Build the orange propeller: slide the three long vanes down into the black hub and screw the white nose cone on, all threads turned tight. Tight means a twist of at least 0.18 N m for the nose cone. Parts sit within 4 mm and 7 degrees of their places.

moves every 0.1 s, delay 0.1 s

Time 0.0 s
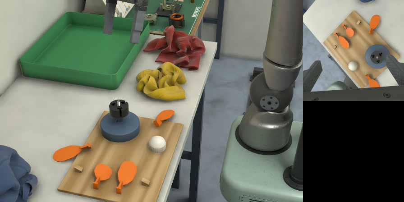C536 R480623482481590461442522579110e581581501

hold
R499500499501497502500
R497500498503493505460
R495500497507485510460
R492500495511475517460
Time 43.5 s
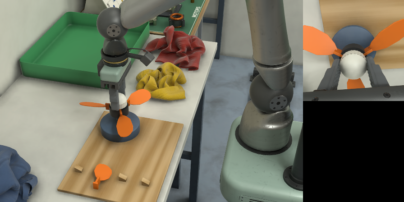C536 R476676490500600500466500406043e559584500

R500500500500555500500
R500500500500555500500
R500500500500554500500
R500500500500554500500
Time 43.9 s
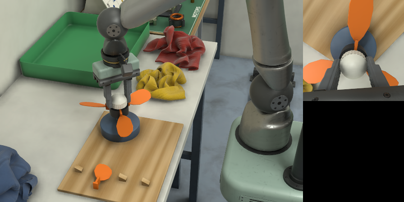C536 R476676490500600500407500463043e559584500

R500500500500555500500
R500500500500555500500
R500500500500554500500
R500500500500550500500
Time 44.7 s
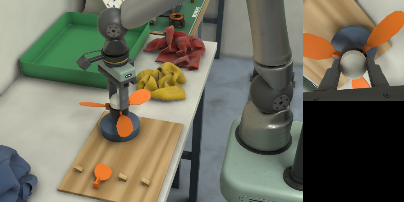C536 R476677490500600500441500581043e560584499

R500500500500500500510
R500500500500500500507
hold
hold
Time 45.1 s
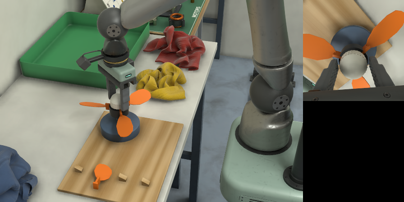C536 R476677490500600500441500581050e560584499

R500500500500496500500
R500500500500477500500
R500500500500456500500
R500500500500447500500
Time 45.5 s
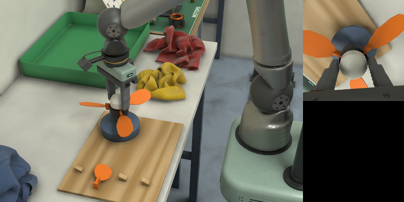C536 R476677490500600500429500571050e559584499

R500500500500446500500
R500500500500446500500
R500500500500446500500
R500500500500446500500
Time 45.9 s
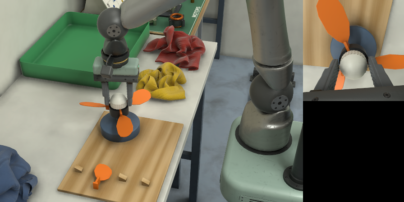C536 R476677490500600500401500486050e559584500

R500500500500445500500
R500500500500445500500
R500500500500446500500
R500500500500446500500
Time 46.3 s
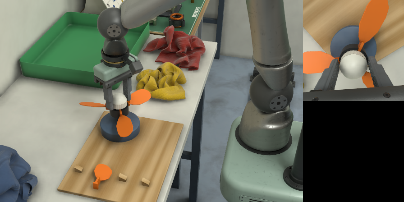C536 R476677490500600500436500424050e559584500

R500500500500446500500
R500500500501446500500
R500500500500445500500
R500500500500445500500
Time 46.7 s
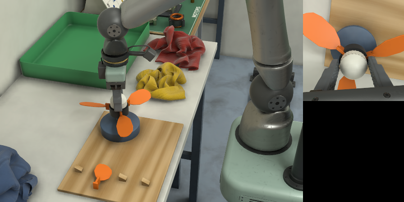C536 R476677490500600500513500401050e559584501

R500500500500446500500
R500500500500446500500
R500500500500446500500
R500500500500446500500
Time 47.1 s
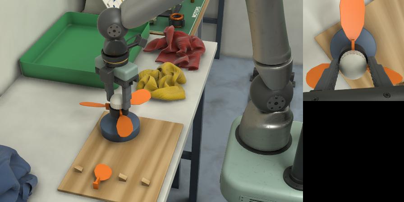C536 R476677490500600500582500443050e559584502

R500500500500446500500
R500500500500446500500
R500500500500445500500
R500500500500445500500
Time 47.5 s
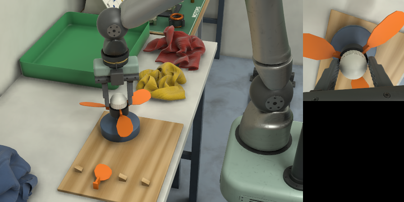C536 R476677490500600500594500533050e559584503

R500500500500450500500e501500497
R500500500500469500500
hold
hold
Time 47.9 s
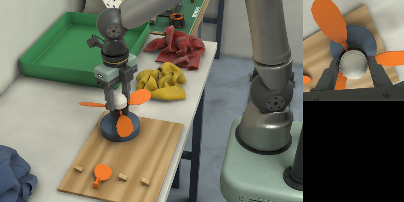C536 R476677490500600500561500579050e559584502

R500500500500500500460
R500500500500500500460
R500500500500500500490
R500500500500500500490
